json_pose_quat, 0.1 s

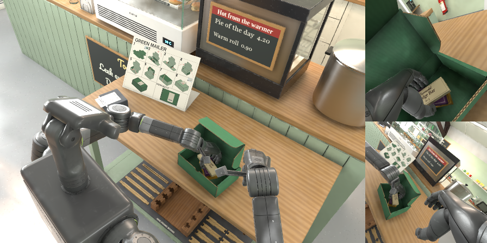R 450 -225 1133, 21 15 -97, 79 56 26, 62, tips 15 8 124, 21 85 125, 4 85 125, -13 85 122, -27 88 109. L 566 1 855, 0 0 -100, -96 26 0, 54, tips 15 -12 125, 21 -81 126, 4 -81 126, -12 -82 122, -27 -84 109. Base. Camera -113 -475 1896, 52 50 -70, 73 -69 5
{"right": {"position": [0.450, -0.225, 1.133], "rotation": [0.062, 0.455, 0.881, 0.116], "gripper": 0.062, "thumb": [0.015, 0.008, 0.124], "index": [0.021, 0.085, 0.125], "middle": [0.004, 0.085, 0.125], "ring": [-0.013, 0.085, 0.122], "little": [-0.027, 0.088, 0.109]}, "left": {"position": [0.566, 0.001, 0.855], "rotation": [0.000, -0.606, 0.795, -0.001], "gripper": 0.054, "thumb": [0.015, -0.012, 0.125], "index": [0.021, -0.081, 0.126], "middle": [0.004, -0.081, 0.126], "ring": [-0.012, -0.082, 0.122], "little": [-0.027, -0.084, 0.109]}, "base": [0.000, 0.000, 0.000]}

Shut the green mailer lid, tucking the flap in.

{"right": {"rotation": [0.063, 0.455, 0.881, 0.116], "index": [0.021, 0.084, 0.125], "little": [-0.027, 0.087, 0.109]}, "left": {"position": [0.560, 0.001, 0.877], "little": [-0.027, -0.083, 0.109]}}
